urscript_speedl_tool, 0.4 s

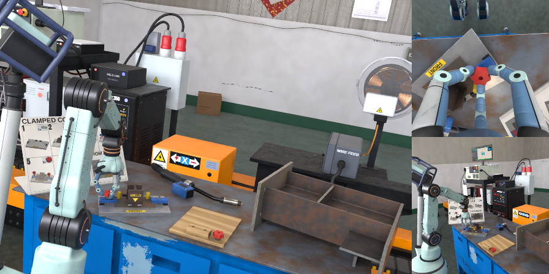R -277 662 1500, 1 100 -1, -60 1 80, 30, tips 0 -22 147, 20 12 146, -20 13 146. Base. Camera 1624, 3 26 96, 99 -13 0

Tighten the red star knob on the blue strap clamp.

speedl(in_tool([-0.001, 0.000, 0.000, -0.01, 0.03, 2.09]), a=5)
rq_move(228)
set_thumb([0.000, 0.000, 0.000])
set_index([0.000, 0.000, 0.000])
set_middle([0.000, 0.000, 0.000])
set_base([0.000, 0.000, 0.000])
